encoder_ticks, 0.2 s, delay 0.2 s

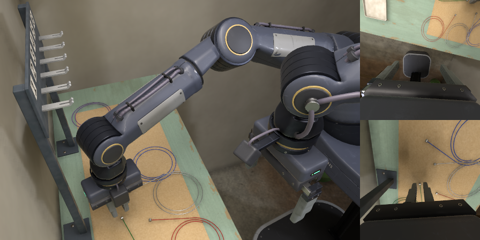R joints 7 73 23 37 -43 77 97, 679 -213 39, 0 0 -100, -100 -8 0, 17. L joints -39 38 -6 85 -14 69 41, 445 -21 214, 0 0 -100, 0 -100 0, 110. Torso joints 527. Camera 728 180 671, -33 -64 -69, -89 46 0
2133,2873,2306,2468,1556,2919,3155,17,1601,2481,1981,3018,1890,2832,2510,110,527

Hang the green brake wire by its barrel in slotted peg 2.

2138,2896,2299,2466,1555,2897,3149,17,1601,2481,1981,3018,1890,2832,2510,110,527
